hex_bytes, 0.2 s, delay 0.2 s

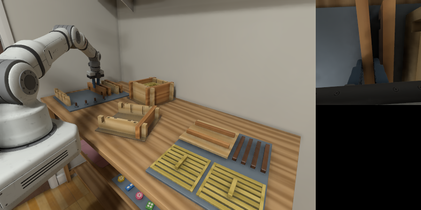R -459 351 1162, -11 99 10, 66 0 75, 21. Base. Camera 413, 1 39 92, 100 -2 0

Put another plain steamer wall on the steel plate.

809801798800800800FFF800800800
